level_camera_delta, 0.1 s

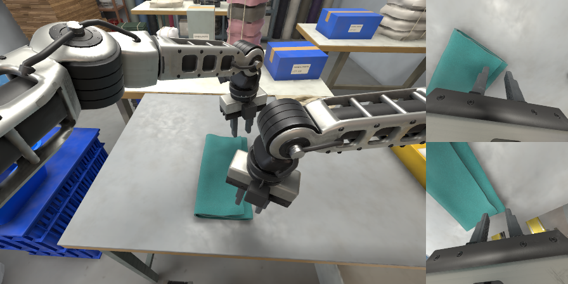R 76 364 177, -8 100 1, 92 8 -40, 33. L 83 363 400, 7 100 2, 94 -7 32, 33. Base. Head 3 46. Camera 1165, 0 72 70, 100 0 0

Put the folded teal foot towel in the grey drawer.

R494499500500518499502 L494499501499483501503 E499500
